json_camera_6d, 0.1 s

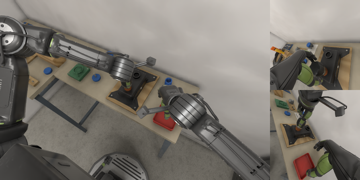R 113 59 548, 9 51 86, -8 -85 51, 76, tips 15 1 125, 24 93 126, 6 92 125, -10 40 66, -21 39 59. L -41 -50 649, 8 52 85, 30 80 -51, 61, tips 15 -8 124, 23 -85 126, 7 -85 126, -10 -40 66, -22 -39 59. Base. Camera 664, -8 -51 -85
{"right": {"position": [0.113, 0.059, 0.548], "rotation": [-0.993, 0.109, 0.036, -0.076, -0.854, 0.514], "gripper": 0.076, "thumb": [0.015, 0.001, 0.125], "index": [0.024, 0.093, 0.126], "middle": [0.006, 0.092, 0.125], "ring": [-0.010, 0.040, 0.066], "little": [-0.021, 0.039, 0.059]}, "left": {"position": [-0.041, -0.050, 0.649], "rotation": [0.950, -0.298, 0.092, 0.302, 0.803, -0.514], "gripper": 0.061, "thumb": [0.015, -0.008, 0.124], "index": [0.023, -0.085, 0.126], "middle": [0.007, -0.085, 0.126], "ring": [-0.010, -0.040, 0.066], "little": [-0.022, -0.039, 0.059]}, "base": [0.000, 0.000, 0.000]}

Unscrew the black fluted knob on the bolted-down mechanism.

{"right": {"position": [0.113, 0.059, 0.548], "rotation": [-0.993, 0.110, 0.037, -0.075, -0.854, 0.515], "gripper": 0.076, "thumb": [0.015, 0.001, 0.125], "index": [0.024, 0.093, 0.126], "middle": [0.006, 0.092, 0.125], "ring": [-0.010, 0.040, 0.066], "little": [-0.021, 0.039, 0.059]}, "left": {"position": [-0.041, -0.050, 0.649], "rotation": [0.979, 0.121, -0.164, -0.188, 0.847, -0.497], "gripper": 0.061, "thumb": [0.015, -0.008, 0.124], "index": [0.023, -0.085, 0.126], "middle": [0.007, -0.085, 0.126], "ring": [-0.010, -0.040, 0.065], "little": [-0.021, -0.039, 0.059]}, "base": [0.000, 0.000, 0.000]}
